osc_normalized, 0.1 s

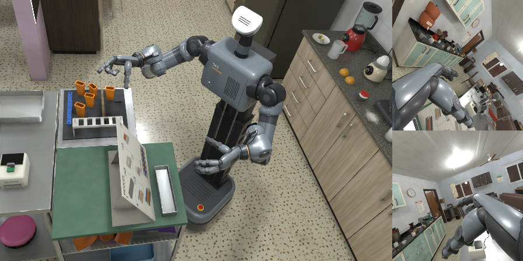R 597 -236 1427, 84 38 -38, 52 -74 42, 71, tips 17 -13 122, 29 105 124, 6 44 75, -13 41 67. L 556 217 1363, 34 -93 -16, -92 -36 14, 96, tips 17 13 122, 29 -106 123, 6 -107 125, -18 -107 121. Base. Camera 1258 572 2351, -58 -33 -75, -65 74 17

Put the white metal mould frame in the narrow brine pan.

[0.013, 0.041, -0.066, -0.240, 0.062, 0.073, -0.49, 0.000, 0.000, 0.000, 0.000, 0.000, 0.000, 0.000, 0.000, 0.000, 0.000, 0.000, 0.000, 0.000, 0.000, 0.000, 0.000, 0.000, 0.000, -1.00, 0.000, 0.000, 0.000, 0.000, 0.000, 0.000, 0.000, 0.000, 0.000, 0.000, 0.000, 0.000, 0.000, 0.000, 0.000]
